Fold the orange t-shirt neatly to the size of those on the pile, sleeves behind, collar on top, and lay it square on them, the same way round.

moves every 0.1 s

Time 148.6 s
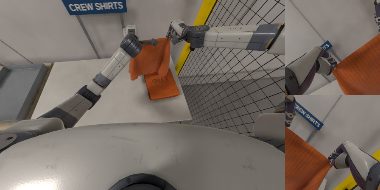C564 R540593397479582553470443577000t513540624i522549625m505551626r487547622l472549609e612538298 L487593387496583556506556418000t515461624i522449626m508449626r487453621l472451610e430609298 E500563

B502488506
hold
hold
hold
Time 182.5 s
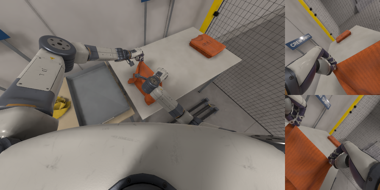C563 R530642357524590536549457576000t514541624i522550626m505551626r487547622l472549609e566630265 L498642400533590527430543442000t515462624i522450626m508450626r487453621l472451610e424563320 E500563

R509511507499501501500 L511510508
R509510507 L509510506500500501500e517510501
R508508506 L507508506e514510500
R505504504500501500500 L505505504e509507500
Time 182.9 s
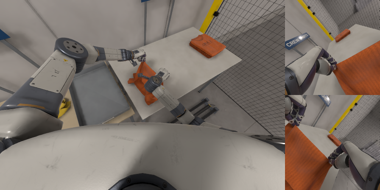C563 R534646360523591535550458576000t514541624i522550626m505551626r487547622l472549609e568630265 L502646403532591527430542443000t515462624i522450626m508450626r487453621l472451610e432567321 E500563

Le503502499
hold
hold
hold
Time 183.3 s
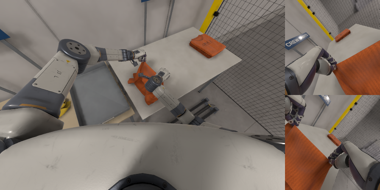C563 R534646360524591535550458575000t514541624i522550626m505551626r487547622l472549609e568630265 L502646403532591527430542442000t515462624i522450626m508450626r487453621l472451610e433567321 E500563

hold
hold
R501500500 L501500501
hold
L501500500
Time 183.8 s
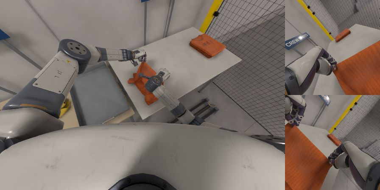C563 R534646360523591535550458576000t514541624i522550626m505551626r487547622l472549609e568630265 L503646403532591527430542442000t515462624i522450626m508450626r487453621l472451610e434567321 E500563

R500500500
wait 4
R499500500 L499500500
R498500500 L497500499 B501499499
R495500499500499500500 L494500498 B502497498
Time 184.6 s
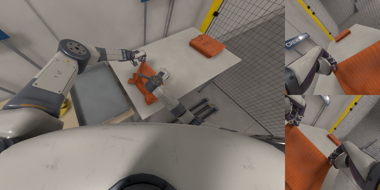C563 R534646360523591535550458576000t514541624i522550626m505551626r487547622l472549609e568630266 L502647403532591527430542442000t515462624i522450626m508450626r487453621l472451610e433567321 E500563

R492500498 L491500497 B503495497
R490500497e496500502 L489500497500499500500 B504494496
R488500497500499500500 L486500496 B504493494
R485500496500498500500 L483500494499498500500 B505491493
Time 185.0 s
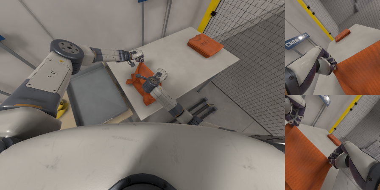C564 R529646359523591535549458576000t514541624i522550626m505551626r487547622l472549609e565630266 L497647401532591527430542442000t515462624i522450626m508450626r487453621l472451610e427567320 E500563

R482500495 L480500493 B506490493
R480500494500498500500 L478500492500498500500 B507489492
R478500494 L476500492 B507488491
R478501493500498500500 L475500491500498500500 B508488490
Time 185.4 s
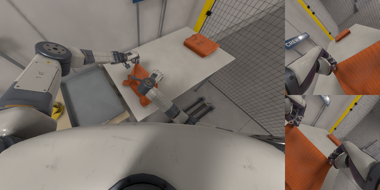C564 R521646356522591536547458577000t514541624i522550626m505551626r487547622l472549609e561630265 L488647398531591528432542440000t515462624i522450626m508450626r487453621l472451610e416567317 E500563

R477500492500498500500 L474500490500498500500 B509487490
R476500492499498500500e488500502 L472501489500498500500 B509486490
R476500492499498500500 L473500488500498500500 B509486490
R477500492500498500500 L473500488500498500500 B509487489
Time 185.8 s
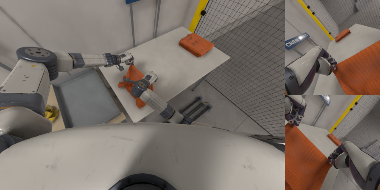C564 R511646353521591536545458579000t514541624i522550626m505551626r487547622l472549609e555631266 L476646394530591529434542438000t515462624i522450626m508450626r487453621l472451610e404568312 E500563

R476500491500497500500 L473500488500498500500 B509487489
R476500490 L473500488500498500500 B509487490
R477500490500498500500 L475500488499498500500 B509487490
R478500491500498500500 L476500488499498500500 B509488490
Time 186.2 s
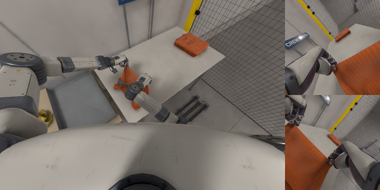C563 R502646349520591537542458581000t514541624i522550626m505551626r487547622l472549609e549631265 L466646389529591530436542436000t515462624i522450626m508450626r487453621l472451610e394568306 E500563

R481500492500498500500 L478500489500498500500 B509489491
R482500492 L479501490 B508490492
R483500492500499500500 L481500491500499499500 B507490493
R485500493500498500500 L484500491500499500500 B506492494
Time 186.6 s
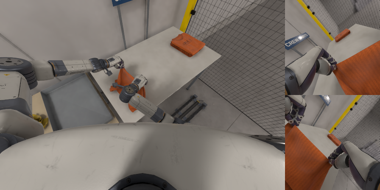C564 R495646346519591537540458581000t514541624i522550626m505551626r487547622l472549609e544631264 L458647385529591530437542434000t515462624i522450626m508450626r487453621l472451610e388568301 E500563

R488499493 L487499492500499500500 B505493495
R491500495e497499501 L490500493500499500500 B504495495
R493500496 L492500495 B503496496
L495501497 B502498498
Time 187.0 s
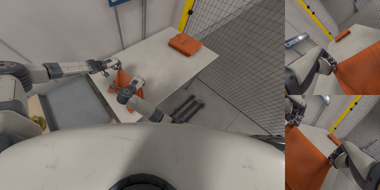C564 R491646345519591538539458582000t514541624i522550626m505551626r487547622l472549609e543630264 L454647383528591531438542434000t515462624i522450626m508450626r487453621l472451610e384568298 E500563

R498500499 L497499499
R499500499
hold
hold
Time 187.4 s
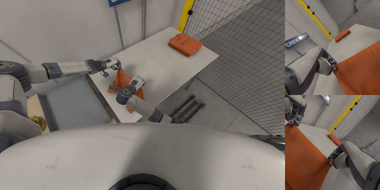C563 R491646344519591538539458582000t514541624i522550626m505551626r487547622l472549609e543630264 L453646383528591531438542434000t515462624i522450626m508450626r487453621l472451610e384568298 E500563

hold
hold
hold
hold
hold
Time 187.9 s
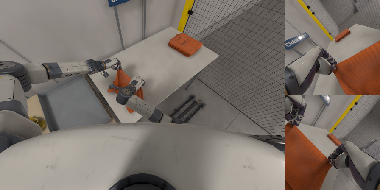C564 R491646344519591537539458582000t514541624i522550626m505551626r487547622l472549609e543630264 L453647383528591531438542434000t515462624i522450626m508450626r487453621l472451610e384568298 E500563

B501499500
B506492500
B515480500
B526468500
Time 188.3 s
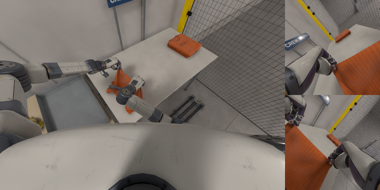C563 R491646345519591538539458582000t514541624i522550626m505551626r487547622l472549609e543631265 L454646383529591531438543434000t515462624i522450626m508450626r487453621l472451610e385568298 E500563

B533460500
B534457500
B530462500
B524470500
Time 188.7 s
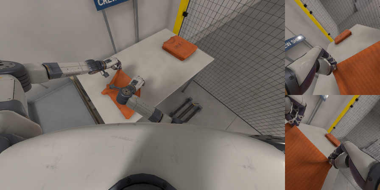C564 R490647344518591537540459582000t514541624i522550626m505551626r487547622l472549609e539630261 L453647382528591530438541433000t515462624i522450626m508450626r487453621l472451610e380568295 E500563

B513483500
hold
hold
hold
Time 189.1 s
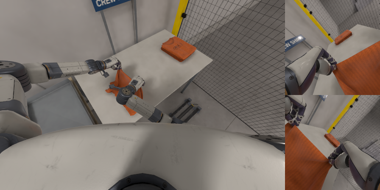C563 R491646345519591538539458582000t514541624i522550626m505551626r487547622l472549609e543630265 L453646383528591531438542434000t515462624i522450626m508450626r487453621l472451610e385568298 E500563

hold
hold
hold
hold
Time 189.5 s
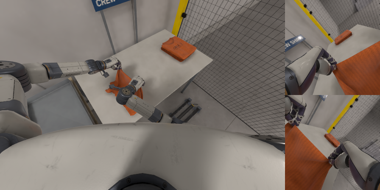C564 R490647344518591537540458582000t514541624i522550626m505551626r487547622l472549609e542630264 L453647382528591531438542434000t515462624i522450626m508450626r487453621l472451610e383568297 E500563

hold
hold
hold
R501504500e500504500 L501504500e500504500
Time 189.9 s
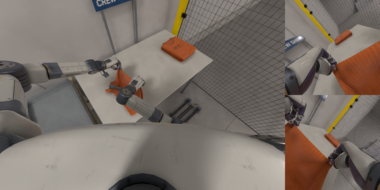C563 R491646344519591537539458582000t514541624i522550626m505551626r487547622l472549609e543630264 L453646383528591531438542434000t515462624i522450626m508450626r487453621l472451610e384568298 E500563

R501510500e500510500 L501510500e500510500
R500518500e500518500 L500518500e500518500
R499524500e500522499 L499524500e501524500
R499528500e500523499 L500528500e502527500
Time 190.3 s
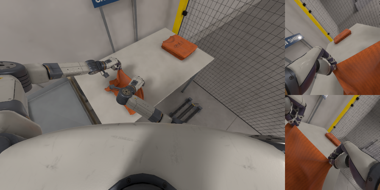C563 R491647344519591537539458582000t514541624i522550626m505551626r487547622l472549609e543629264 L453648382528591531438542434000t515462624i522450626m508450626r487453621l472451610e384567298 E500563

R500526500e500522499 L500526500e501525500
R501522500e500522500 L501522500e500522500
R501521500e500522500 L500521500e500522500
R500522500e500522500 L500522500e500522500
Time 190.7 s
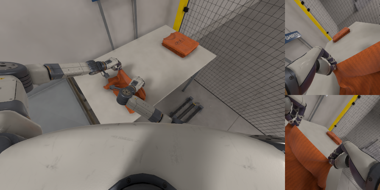C563 R491648344519591537540458582000t514541624i522550626m505551626r487547622l472549609e543630264 L453648383528591531438542434000t515462624i522450626m508450626r487453621l472451610e384568298 E500563

R499522500e500522500 L499522500e500522500
R499522500e500522500 L500522500e500522500
R500520500e500522500 L500520500e499521500
R500515500e500521502 L500516500e498517500
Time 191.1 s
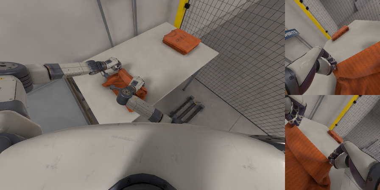C563 R491648344519591537539458582000t514541624i522550626m505551626r487547622l472549609e543629264 L453648383528591531438542434000t515462624i522450626m508450626r487453621l472451610e384568298 E500563

R500508500e499514502 Le498510500
R500502500 L500502500
hold
hold
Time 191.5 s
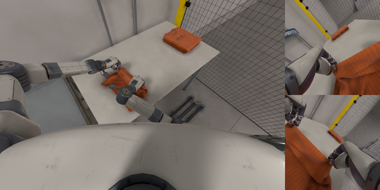C563 R491646344519591538540458582000t514541624i522550626m505551626r487547622l472549609e542630264 L453646383528591531438542434000t515462624i522450626m508450626r487453621l472451610e384568298 E500563

hold
hold
hold
R503503503 L503502503
R506505506499500501500e508498508 L506504507499500501500
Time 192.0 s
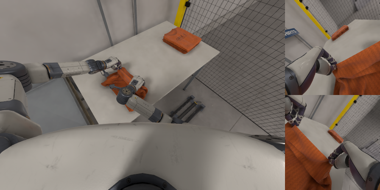C563 R491647345519591537540458582000t514541624i522550626m505551626r487547622l472549609e543630265 L454647383528591531438542434000t515462624i522450626m508450626r487453621l472451610e385568298 E500563

R509508509498501501500e513496515 L508507510498500501500
R510508512498501501500e514494519 L510508512498500502500
R511510513498501501500e513494518 L511510512498500502500
R511509513498501502500e511496513 L511509513498500502500
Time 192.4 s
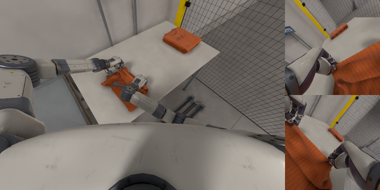C564 R495651349518592535541461582000t514541624i522550626m505551626r487547622l472549609e548628271 L458650388526592528437538432000t515462624i522450626m508450626r487453621l472451610e391568304 E500563

R511510513497502502500e507497507 L511511513498500502500
R513511514497502501500 L513512514498500502500
R513512515497502501500 L514512515498500502500
R514514516497501502500 L514513516498500502500
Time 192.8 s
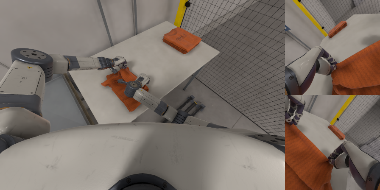C563 R500655355517594530544465583000t514541624i522550626m505551626r487547622l472549609e551628273 L463655393524594525436535431000t515462624i522450626m508450626r487453621l472451610e401568311 E500563

R514514515497501502500 L514513515498500502500
R514514515497502502500i496478489 L514514514498499503500
R513514514 L514514514498499503500
R513513514498502501500 L513514514498500502500
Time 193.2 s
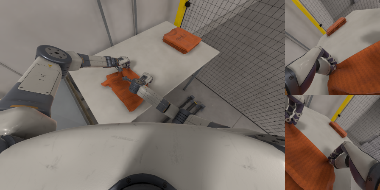C563 R506661361515595527547469583000t514541624i522550626m505551626r487547622l472549609e552627275 L469661399521595522435530430000t515462624i522450626m508450626r487453621l472451610e415569316 E500563

R513513512497502501500 L512513513498500502500e531512506
R512512512497502502500 L512512512498500502500e528515503
R510512511 L511512510498500502500e527517501
R509510509499501501500 L510511510499500502500e527517500
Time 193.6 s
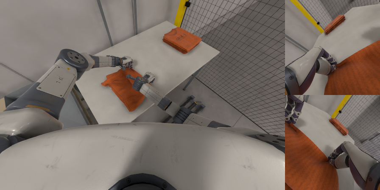C563 R510666366514596523549473583000t514541624i522550626m505551626r487547622l472549609e553626277 L473666404518596519434527429000t515462624i522450626m508450626r487453621l472451610e427575318 E500563

R508509508498501501500 L508510508499500502500e525518498
R507508507 L507508507499500501500e522517497
R504504504 L504504504
hold
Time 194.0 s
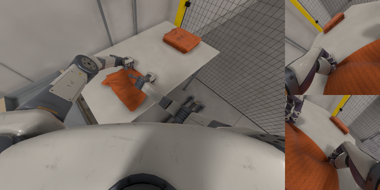C564 R513668368513597521550475583000t514541624i522550626m505551626r487547622l472549609e554625278 L476668406517597518434525429000t515462624i522450626m508450626r487453621l472451610e435581317 E500563

hold
hold
R500501500
hold
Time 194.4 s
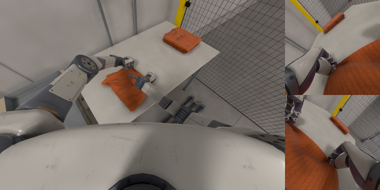C563 R513669368513597521550475583000t514541624i522550626m505551626r487547622l472549609e554625278 L476668406517597518434525429000t515462624i522450626m508450626r487453621l472451610e436581317 E500563

hold
hold
hold
R500493500 L500494500
R500485501501501500500 L500487501501500500500
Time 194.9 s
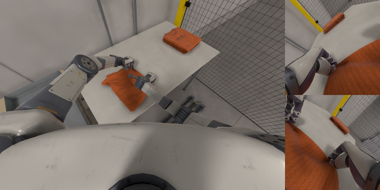C563 R513668368513597521550475583000t514541624i522550626m505551626r487547622l472549609e554625278 L476668406517597518434525429000t515462624i522450626m508450626r487453621l472451610e435580318 E500563

R501480501502501499500 L500480501502500499500e480483504
R501478501502500499500 L500478500502500498500e476484501
R501476500502500499500 L500475501502500498500e479483501
R501474501502500499500 L501473501502500498500
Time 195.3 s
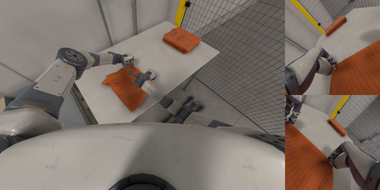C563 R513659368514596524550472582000t514541624i522550626m505551626r487547622l472549609e555625279 L476659406519596521435528430000t515462624i521450626m508450626r487453621l472451610e426573319 E500563

R501472501502500498500e504496507 L502472502502500498500
R502470502503500498500 L502471502502500498500
R502468502503500498500 L502469503502501497500
R502468502503500498500 L503467502502501497500
